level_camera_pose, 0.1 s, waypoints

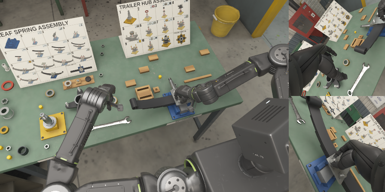R 194 875 463, -1 100 0, -68 0 74, 6, tips 10 25 105, 15 50 107, 6 37 62, -8 35 55, -18 34 49. L -111 755 396, 1 100 0, -14 0 -99, 45, tips 13 0 104, 13 -79 106, 6 -37 62, -8 -34 55, -18 -33 50. Base. Camera 988, 3 88 48, 100 -3 0
R549719366499600500432500574006t500500500i500500500m500500500r500500500l500500500 L472689349501600500486500401045t500500500i500500500m500500500r500500500l500500500 B500500500

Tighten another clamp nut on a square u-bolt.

Rt504497500i498503500r500500499 L472689349501600500487500401045m500500499r500500499 B500501500
